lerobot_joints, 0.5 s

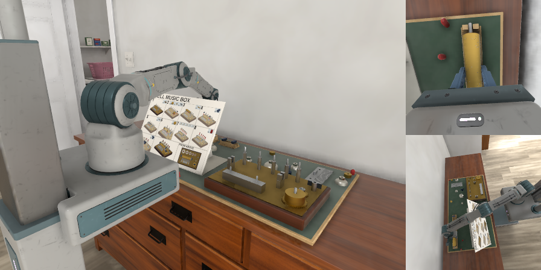R joints -22 79 -11 37 30 62 96, 737 286 49, 0 28 -96, 100 -1 0, 37. Torso joints 610. Base. Camera -273 -589 462, 72 62 -31, 65 -76 0
{"j1.pos": -21.7, "j2.pos": 78.6, "j3.pos": -11.5, "j4.pos": 37.0, "j5.pos": 30.5, "j6.pos": 62.1, "j7.pos": 96.4, "grip.pos": 34, "t1.pos": 610.1, "forward.pos": 0.0, "left.pos": 0.0, "turn_left.pos": 0.0}

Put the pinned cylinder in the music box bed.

{"j1.pos": -21.8, "j2.pos": 74.9, "j3.pos": -11.7, "j4.pos": 39.4, "j5.pos": 30.1, "j6.pos": 63.5, "j7.pos": 96.6, "grip.pos": 25, "t1.pos": 610.2, "forward.pos": 0.0, "left.pos": 0.0, "turn_left.pos": 0.0}
